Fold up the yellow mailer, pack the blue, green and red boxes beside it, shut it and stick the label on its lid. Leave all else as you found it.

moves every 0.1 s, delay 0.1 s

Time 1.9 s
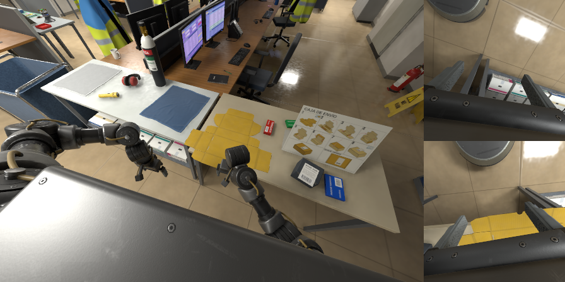C555 R525670315500600500404500529110e560640253 L429679326500600500404500529110e371587310 E517555

B508501565
B507500557
B506500544
B504500532
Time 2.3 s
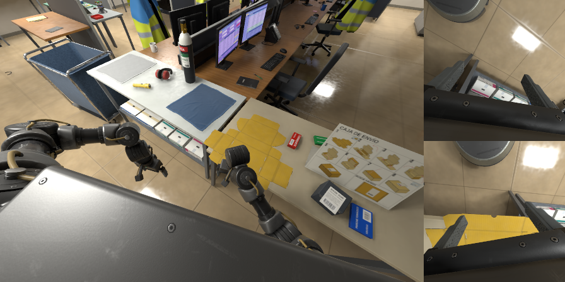C555 R525670315500600500404500529110e561640251 L429679326500600500404500529110e374587313 E517555

L502499500 B502500517
R502499499 L502499501 B504500501
R502499499 B514500483
B528499464
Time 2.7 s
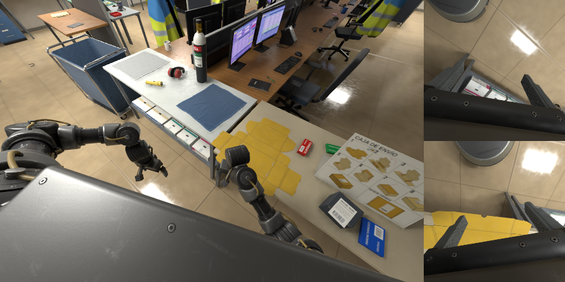C555 R525670315500600500404500529110e562640252 L430678326500600500404500529110e376587317 E517555

L503501504 B541498448
R504503506 L504502506 B548497438
L504501504 B552497435
B549497439
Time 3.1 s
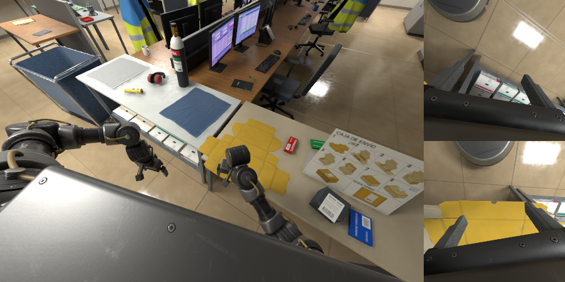C555 R526670315500600500404500529110e561640251 L430679326500600500404500529110e375587314 E517555

B541498449
B529499463
L498499496 B515500482
hold
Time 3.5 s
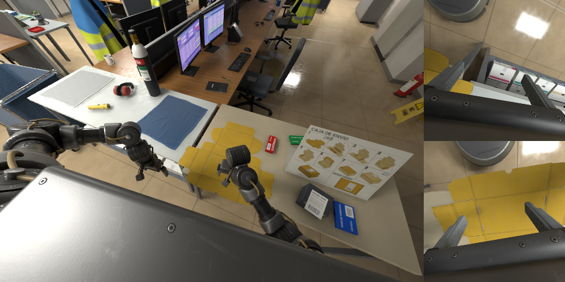C556 R525670314500600499404500529110e560640249 L429679325500600499404500529110e374587313 E517555

R497498497 L496499496
hold
hold
hold
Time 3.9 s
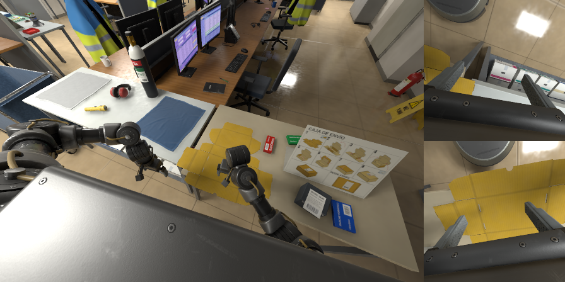C555 R526670315500600500404500529110e561640251 L430678326500600500404500529110e375587315 E517555

R501501501
hold
hold
hold
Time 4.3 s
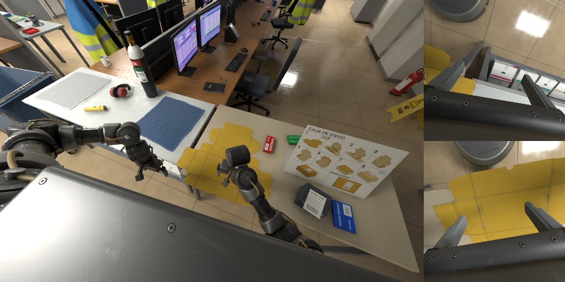C555 R525670314500600500404500529110e560640250 L429678326500600500404500529110e374587313 E517555

hold
E499500
E486501
E461504
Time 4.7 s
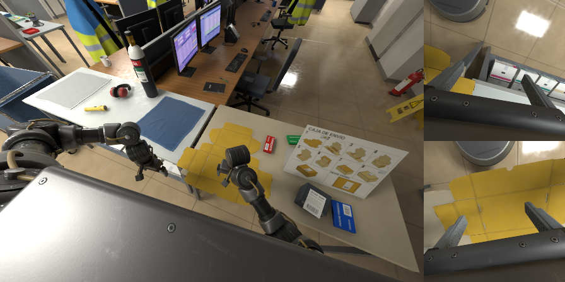C555 R525670315500600500404500529110e560640251 L429678326500600500404500529110e374587314 E517555

E434507
E421508
E430507
hold
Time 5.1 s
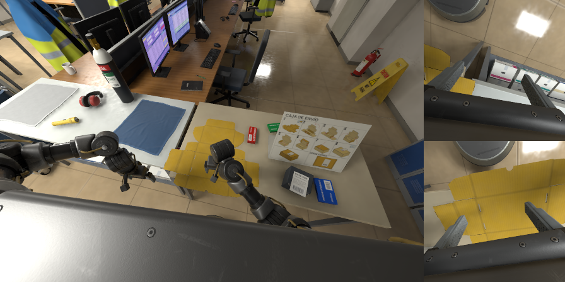C557 R504670318500600500400500504110e554639265 L409678305500600500400500504110e358587279 E502557

hold
hold
hold
hold
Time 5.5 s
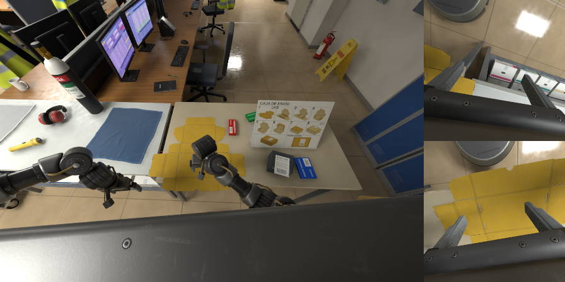C557 R495670318500600500400500493110e551639271 L401678295500600500400500493110e354586263 E496557

hold
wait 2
R497499503502499500500
R491498510507496500500
R483496519513493501500
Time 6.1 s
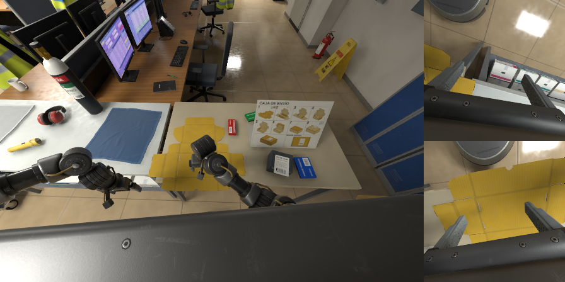C557 R493669320500600504400500491110e551639272 L401678295500600500400500493110e354586263 E496557

R474493526518489502500e500495515
R463489529522485504500e499493518
R452486528525480506500e499491523
R441483523527476509500e500488527
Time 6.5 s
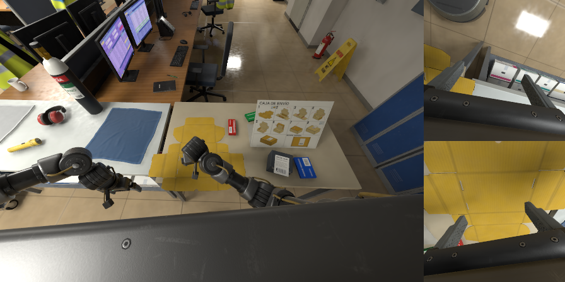C557 R483666329495596526403501476110e550637277 L401678294500600500400500493110e354586263 E496557

R432484512527471511500e501486531
R428487495523466512500e500483533
R427493475518460512500e499480535
R434502452510456511500e497476537
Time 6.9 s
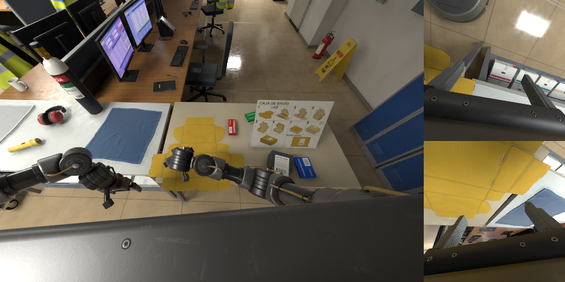C557 R453661330462579549424504435110e550629293 L401678294500600500400500493110e354586263 E496557

R449514430503454507500e493471539
R474525418496455499500e488466540
R502534419491459490500e483461538
R531540433489467481500e481459535
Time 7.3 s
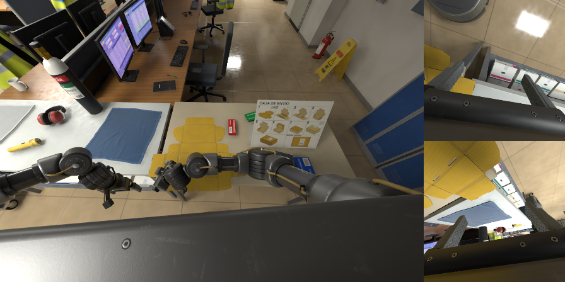C557 R439667306440577524466503406110e547620305 L401678294500600500400500493110e354586263 E496557

R555543453490475475500e480458531
R571540473493482471500e481459527
R578533493496488469500e483462522
R577524507499493470500e484466517
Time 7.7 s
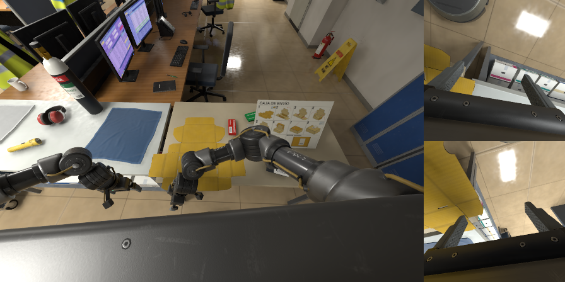C557 R464684289469595498498497400110e539602319 L401678294500600500400500493110e354586263 E496557

R568515515501497474500e486471513
R553507516502499480500e489478509
R536503512502500486500e492486505
R518501506501500492500
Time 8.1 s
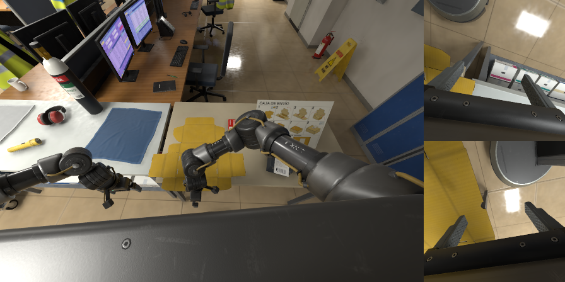C557 R485688295495600499500499400110e536594323 L401678294500600500400500493110e354586263 E496557

R506500502
hold
hold
R500500500500500500491 L510501509500515500500
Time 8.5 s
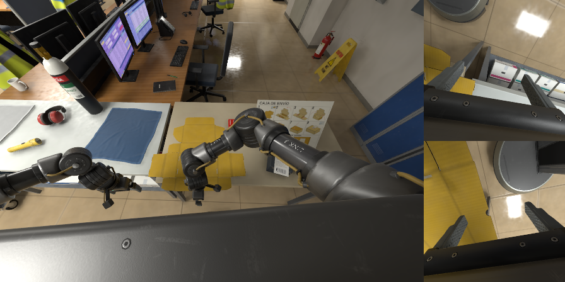C557 R488688295500600500500500400110e535592323 L401678295500600500400500493110e354586263 E496557

R500500500500500500482 L520502519500530500500e514509525
L527503526500539500500e519506537
R501500500500500500490 L527503527500539500500e520502539
R501500500 L527503526500539500500e522502538
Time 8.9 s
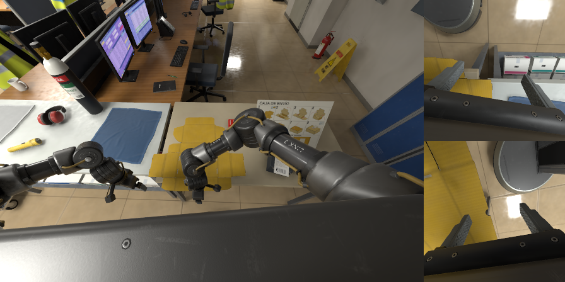C557 R487688295500600500500500400083e535592323 L410679303500600500407500537110e360589275 E496557

R500500499500500500490 L527503525500539500500e522499538
L526503525500540500500e524499536
R500500500500500500491 L526503525500540500500e524500533
L526503525500539500500
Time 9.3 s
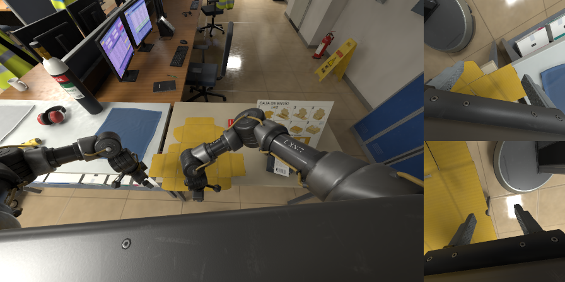C557 R487688295500600500500500400064e535592323 L420680313500600500439500579110e369589289 E496557

R501500500500500500491 L528503525501539500500
L529504525501539500500
R500499500500500500491 L529505524501539501500
L531505525501539502500
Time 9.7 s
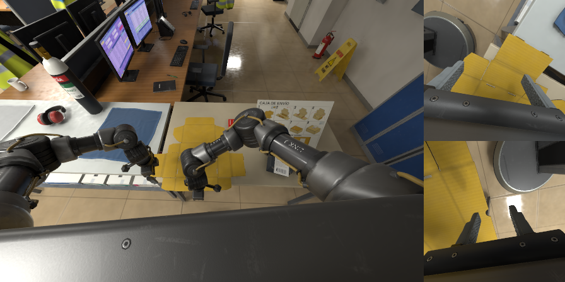C557 R488688295500600500500500400046e535592323 L431682322500600500488500599110e380590299 E496557

R500500500500500500491 L533505526502540503500
L535506526504539504500
R501500500500500500491 L536506526505539504500e538498524
L537507525505539504500e539497523
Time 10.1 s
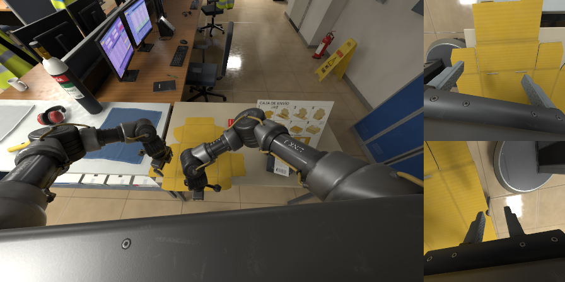C557 R488688295500600500500500400028e535592323 L444684332497600505541497591110e395591309 E496557

R500500500500500500490 L536507525504539504500
L537508525504539504500
R500500500500500500492 L538507526504539504500
L538507525505539504500
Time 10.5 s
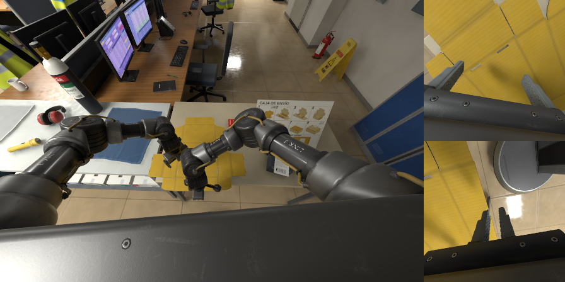C557 R488688295500600500500500400011e535592323 L457687341496599511577496563110e407590315 E496557

R500500499500500500490 L539507525505539504500
L539506525505539504500
L537506524504537504500
L524504515503525502500
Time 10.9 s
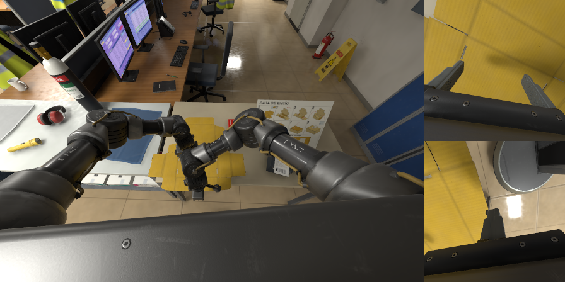C557 R487688295500600500500500400000e535592323 L472690351498598519599499515110e422589320 E496557

hold
L500500501
hold
hold
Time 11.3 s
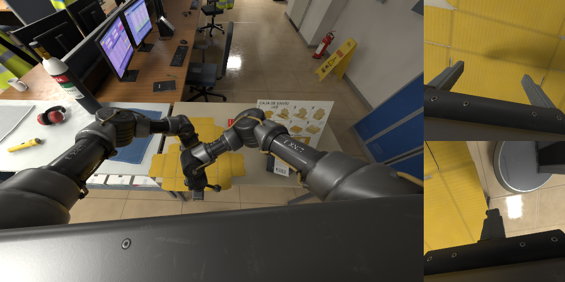C557 R488688295500600500500500400000e535592323 L476691354500598521600500500110e429588321 E496557

R501509501 L500519499
R501518502 L500535499
R500524502 L499534498
R499524502e502517490 L499517500
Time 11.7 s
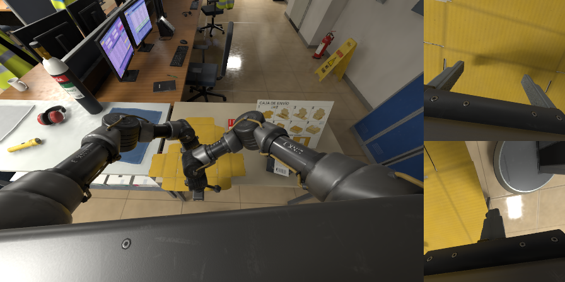C557 R487694296500600500500500400000e535596321 L476700353500598520600500500110e431594318 E496557

R498524502501500500500e505521488 L500507500
R500523502 L500505499
R500516501 L500505500
R500510502 L500506500
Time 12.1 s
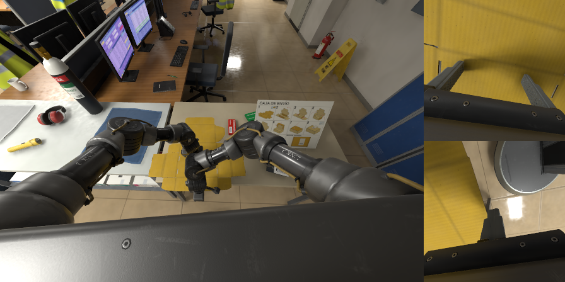C557 R487703297500600500500500400000e536602317 L476702354500598521600500500110e432596318 E496557

R499506502 L500508500
R499505503 L500511500
R500503502
hold
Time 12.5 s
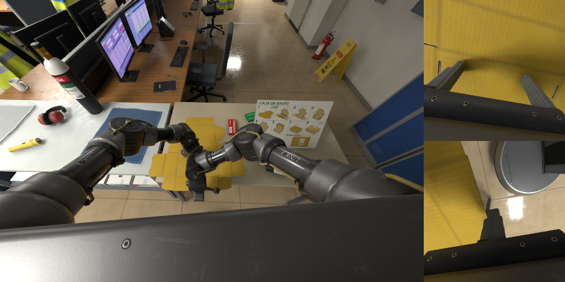C557 R487704298500600501500501400000e536603317 L476702355500598521600500500110e433596319 E496557

hold
hold
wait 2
R500500503
R500500504
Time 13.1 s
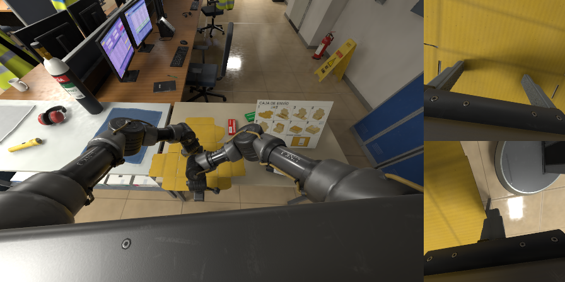C557 R487704298500600501500501400000e536603317 L476702355500598521600500500110e433596319 E496557

hold
hold
hold
R500501504
R500500507
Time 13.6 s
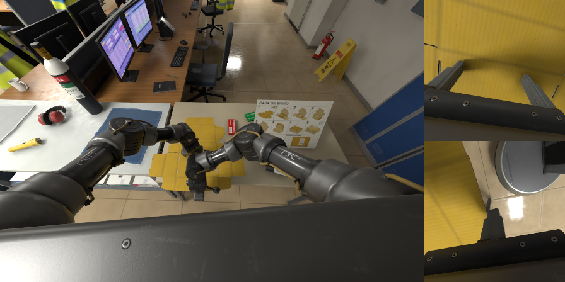C557 R487704298500600501500501400000e536603317 L476702355500598521600500500110e433596319 E496557

R500500508
R500499507
R500494508
R500489508502500500500
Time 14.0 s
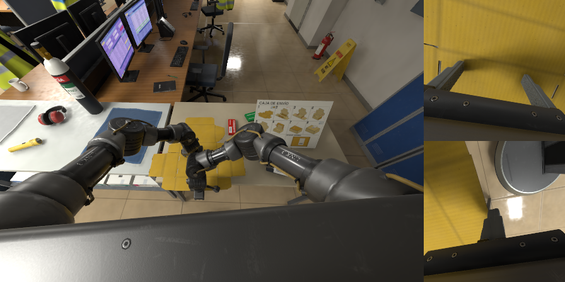C557 R487704299500600500500500400000e536603318 L476702355500598521600500500110e433596319 E496557

R500485509506500500500
R499483510509500500500
R499480513513500500500
R499478517517500501500
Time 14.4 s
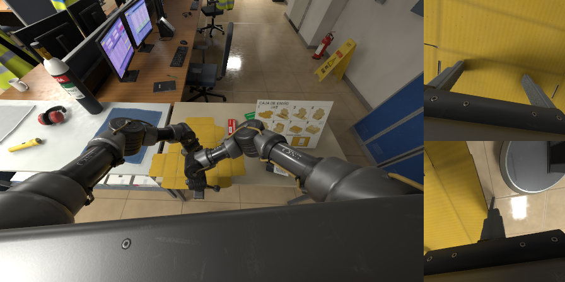C557 R487697301501600509501509400000e535600320 L476702355500598521600500500110e433596319 E496557

R499478523519500501500
R499480530519500501500
R499487540513500500500e494485506
R499497547e504486510
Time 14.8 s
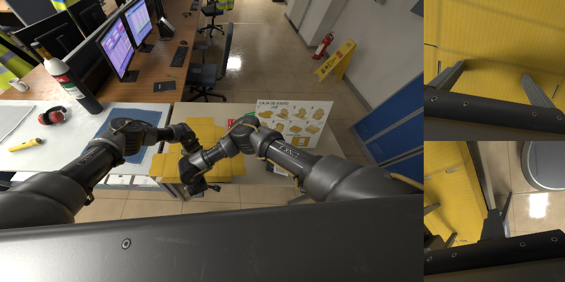C557 R487690308500595530501530405000e532597321 L476702356500598522600500501110e433596319 E496557

R500509551502501500500e513493510
R501516548e518505505
R501521540e514510500
R502522530
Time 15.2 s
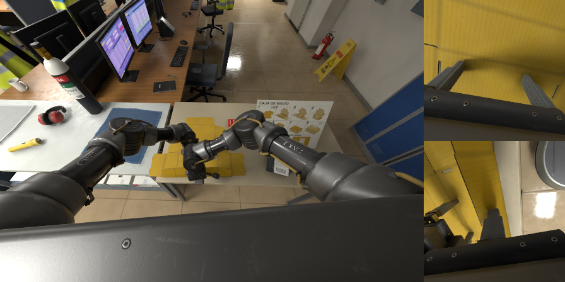C557 R487693326500595532500532405000e536595323 L476702355500598522600500501110e433596318 E496557

R502516517
R502507508
R502494497
R502481485
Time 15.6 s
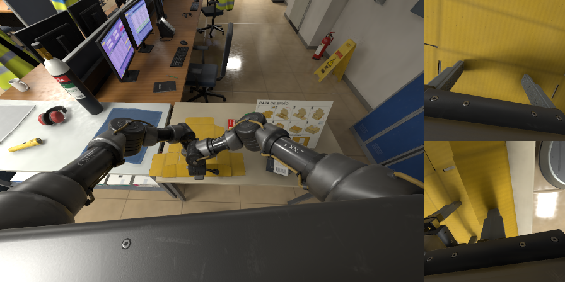C557 R487695329500594533500533406000e537596323 L476702355500598522600500501110e433596319 E496557

R502470474499500500500e494487505
R502466468498500500510e490482506
R509471467498500501509e491479507
R518479469498500502521e498482508
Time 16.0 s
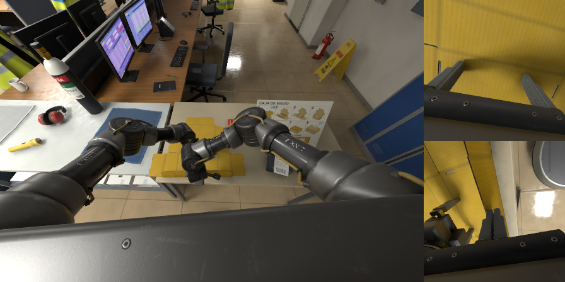C557 R488683316499595531500531405008e535590325 L476702355500598522600500501110e433596319 E496557

R532489474498500504500e510483512
R543497478498500506530e524492512
R550501479499500507500e535501511
R550502479499500507527
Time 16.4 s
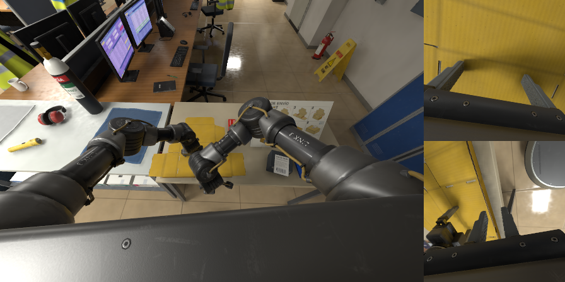C557 R503680306492595530498530405038e542586329 L476702355500598521600500501110e433596318 E496557

R549502479499500507500
R545502481499500506500
R531502488500500504500
R513501496
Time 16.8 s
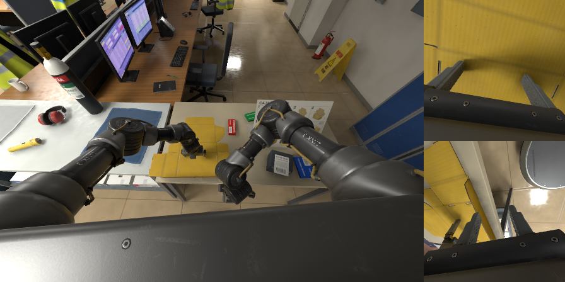C557 R518680299484594529495529404053e556590330 L476702355500598521600500501110e433596318 E496557

hold
hold
hold
hold
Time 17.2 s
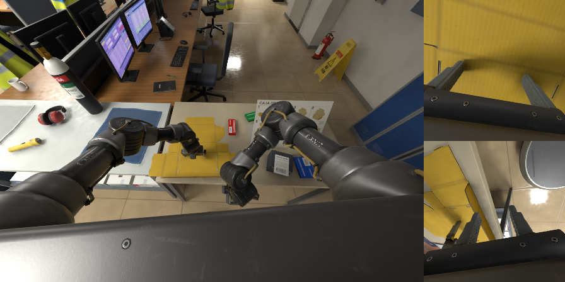C557 R520680298484594530495530405053e560591330 L476702355500598521600500500110e433596318 E496557

hold
R500501502
hold
R500502502
hold
